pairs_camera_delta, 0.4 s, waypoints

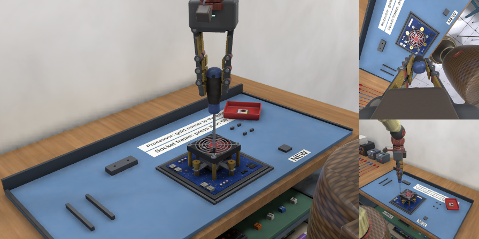R 73 -75 916, 4 90 44, 97 7 -24, 31. Camera 596, -4 -90 -43

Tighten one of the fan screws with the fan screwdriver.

position x=-1 y=+0 z=+1 rotation rx=-1.9 ry=-45.0 rz=-21.9 grip=-9
